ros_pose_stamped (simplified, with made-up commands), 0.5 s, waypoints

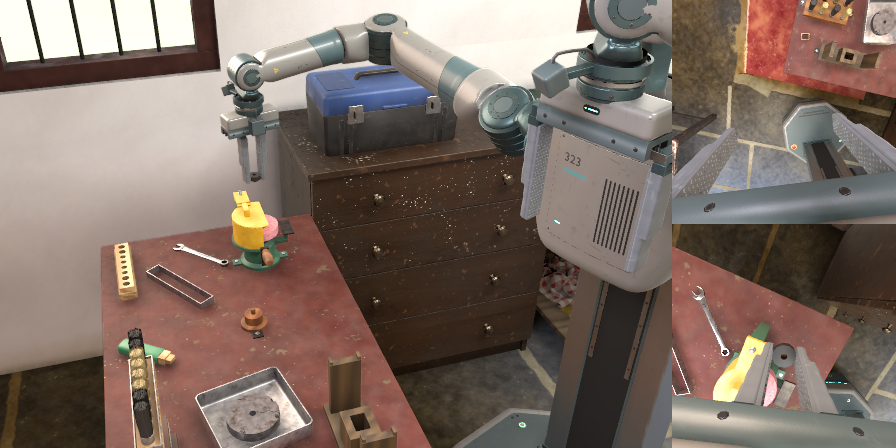R 356 -768 171, 0 0 -100, -99 10 0, 29. L 501 202 546, 0 0 -100, 0 -100 0, 128. Base. Camera 1123 571 972, -51 -68 -52, -79 61 -1
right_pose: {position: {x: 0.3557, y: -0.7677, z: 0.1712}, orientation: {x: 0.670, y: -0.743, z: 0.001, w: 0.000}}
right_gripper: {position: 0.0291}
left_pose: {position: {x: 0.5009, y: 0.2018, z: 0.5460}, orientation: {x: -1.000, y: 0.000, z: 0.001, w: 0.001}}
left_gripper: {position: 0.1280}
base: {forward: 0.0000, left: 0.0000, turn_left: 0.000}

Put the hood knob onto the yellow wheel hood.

right_pose: {position: {x: 0.3953, y: -0.7628, z: 0.1925}, orientation: {x: 0.951, y: -0.311, z: 0.003, w: -0.001}}
right_gripper: {position: 0.0192}
left_pose: {position: {x: 0.5009, y: 0.2017, z: 0.5461}, orientation: {x: -1.000, y: 0.000, z: 0.001, w: 0.000}}
